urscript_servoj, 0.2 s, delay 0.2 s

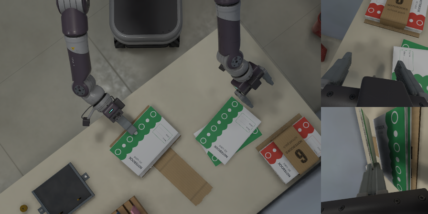R joints -1 68 7 55 -76 -43 -38, 748 -31 79, 65 67 -35, -24 -25 -94, 2. L joints 11 50 2 83 107 -30 -86, 628 411 86, 40 57 -72, 73 -67 -13, 94. Torso joints 667. Base. Camera 812 63 1362, -11 0 -99, 2 100 0
servoj([-0.0131, 1.1933, 0.1171, 0.9581, -1.3321, -0.7530, -0.6550]) # right
rq_move(250) # right
servoj([0.1955, 0.8715, 0.0303, 1.4487, 1.8738, -0.5300, -1.5008]) # left
rq_move(0) # left
set_torso([0.667])
set_base([0.000, 0.000, 0.0000])

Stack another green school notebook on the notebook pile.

servoj([-0.0128, 1.1928, 0.1180, 0.9584, -1.3295, -0.7544, -0.6576]) # right
rq_move(254) # right
servoj([0.1930, 0.8743, 0.0189, 1.4605, 2.0206, -0.4494, -1.5352]) # left
